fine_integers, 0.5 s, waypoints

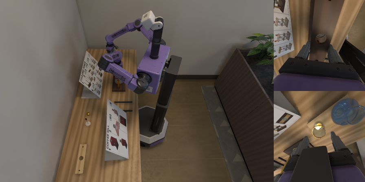R 589 -308 885, 0 0 -100, -3 -100 0, 76. L 394 -63 918, 0 0 -100, -93 -36 0, 57. Base. Camera -127 950 2109, 18 -58 -80, -94 -34 4
58866,-30793,88513,-31390,490,-17,7644,39398,-6321,91824,-25920,17700,62,5744,0,0,0

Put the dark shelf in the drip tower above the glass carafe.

58867,-30771,88517,-31391,489,-12,7644,39367,-6219,87750,-25919,17724,-3,4600,7,0,3
